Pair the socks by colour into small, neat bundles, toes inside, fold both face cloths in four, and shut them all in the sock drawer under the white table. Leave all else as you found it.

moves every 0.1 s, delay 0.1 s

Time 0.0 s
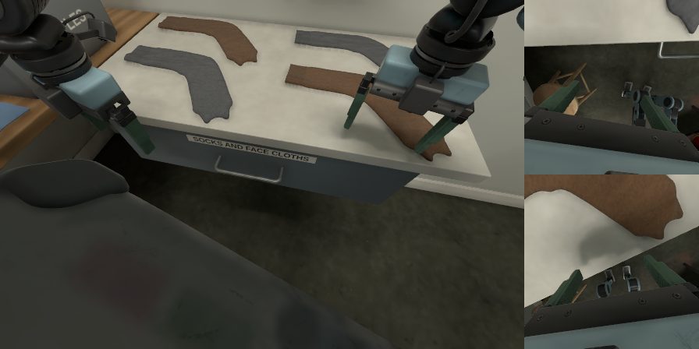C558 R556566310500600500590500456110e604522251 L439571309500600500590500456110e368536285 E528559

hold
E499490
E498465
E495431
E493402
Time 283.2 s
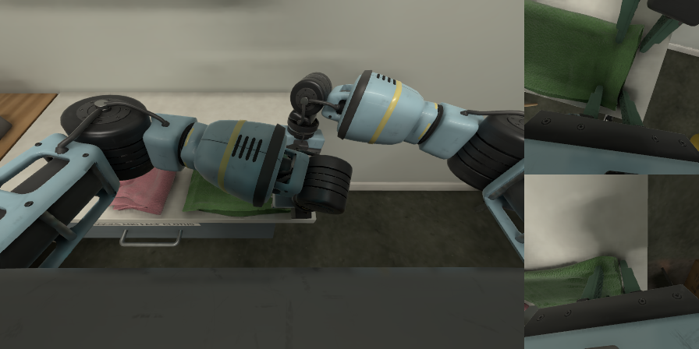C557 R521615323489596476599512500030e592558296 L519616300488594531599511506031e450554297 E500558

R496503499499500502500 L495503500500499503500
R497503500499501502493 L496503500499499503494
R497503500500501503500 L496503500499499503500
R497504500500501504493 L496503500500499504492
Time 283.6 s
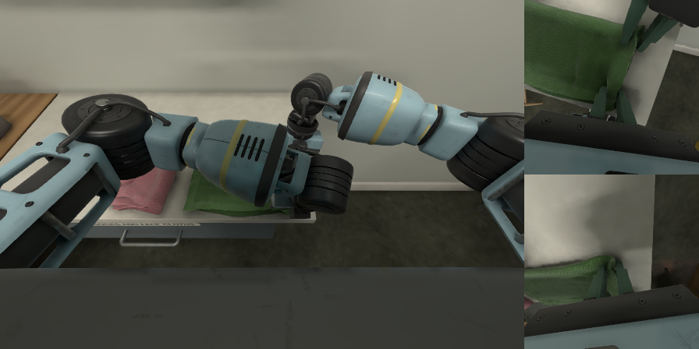C557 R519615323485596476599516499017e592559296 L517616300483594530599515508018e451554297 E500558

R497504500500502505500 L496503500500498505500
R498503501500502505495 L497503500499498505493
R498503500500501504500 L497503500499499504500
R499504500500500502495
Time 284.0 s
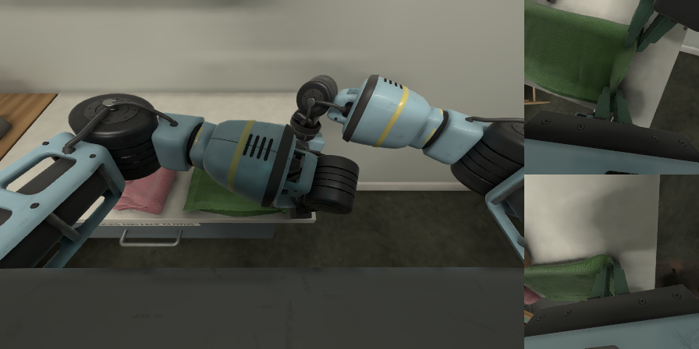C557 R518615323477594476597523497009e595560295 L516616300476593529597522510008e453554297 E500558

hold
hold
hold
L499504500
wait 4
R499504501
L499503500
R500504501
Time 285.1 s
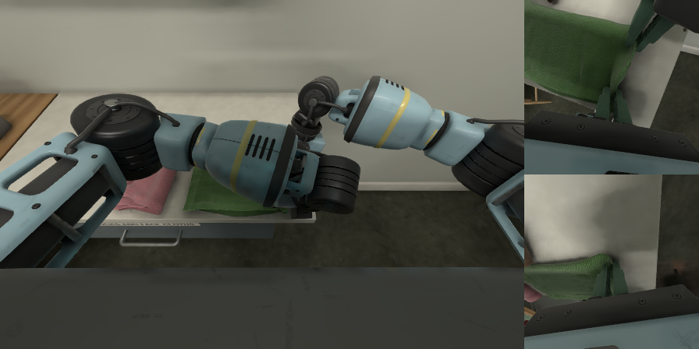C557 R518615323476594476597524497007e595561295 L516616300475592530597523510008e454554297 E500558

L499504500
hold
hold
hold
hold
hold
hold
R500505500
L499503500
R500504501
L499504500
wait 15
R500505500
L499503500
R500504501
L499504500
hold
hold
hold
hold
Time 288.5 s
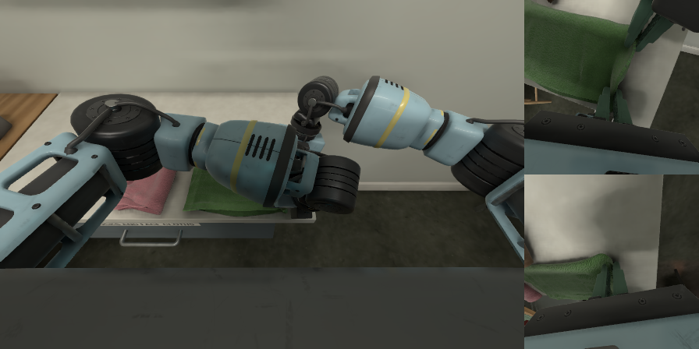C557 R518615323476594476597524497007e595561295 L516616300475592530597523510008e454554297 E500558

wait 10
R500502500 L498501500
R499500500499500498500 L498498500500500499500e498491502
R498495501 L498494500e497485503
R497490501500500497500 L497490500500501498500e495485503
R496487501501500496500 L496486500500501497500e489487503
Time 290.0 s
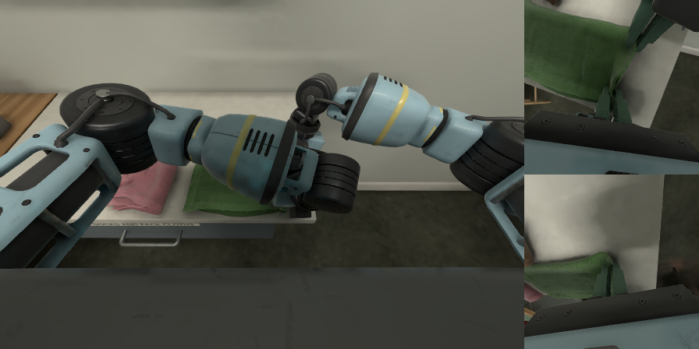C557 R517613323478594475597522497006e594560295 L515614299476593530597522510008e453550297 E500558

R495485500500499495500 L495484500499501495500
R493484500500499494500 L493484500499502494500
R491484500500498493500 L491485500500502493500
R489486500500498492500 L489486500500502493500
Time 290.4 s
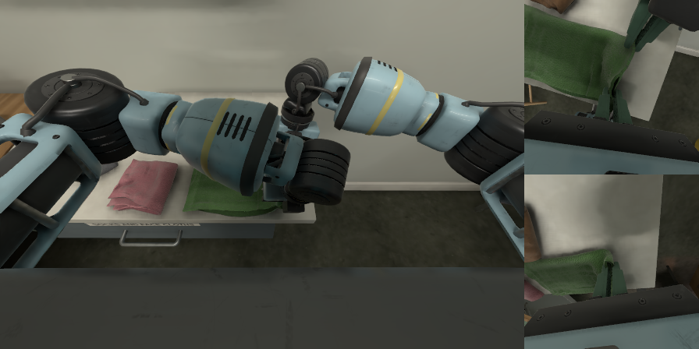C557 R514607323486596476599514499005e590556297 L512608299484594530599514507008e447546298 E500558

R488489500500498492500 L488488500500503493500
R488492500500498493500 L488491500500503493500
R489494500500499494500 L489494500500502494500
R491496500500499496500 L491497500500501496500
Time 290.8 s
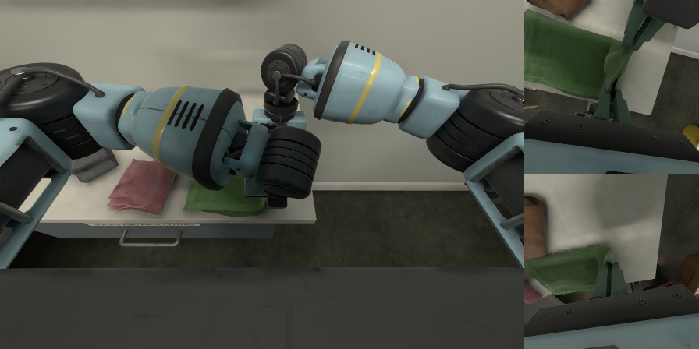C557 R509602323497597475600503501005e580551300 L507603299496595531600503504008e435544298 E500558

R494498500500499497500 L494498500500501497500
R497499501 L497499500
hold
hold
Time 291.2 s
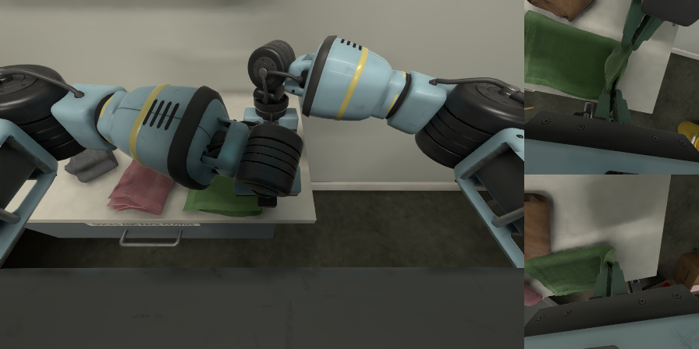C557 R507601323501597475600500502005e575549301 L505602299499595531600500503008e430545297 E500558

hold
B500502500
B500506500
B500513500
B500520500
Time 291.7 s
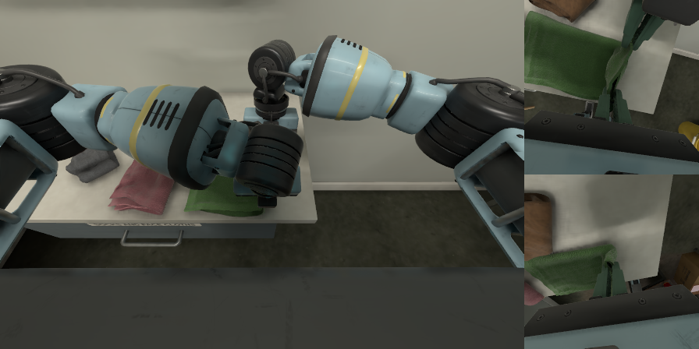C557 R507601323500597475600500502005e575549301 L505602299499595531600500503008e430545297 E500558

B500526500
B499529500
B499532500
B499534500
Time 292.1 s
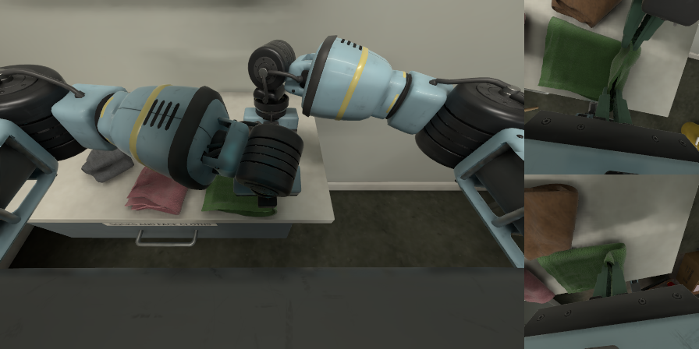C557 R507601323501597475600500502005e577549301 L505602299499595531600500503008e431545297 E500558

B500534500
B500533501
B500530501
B500526500
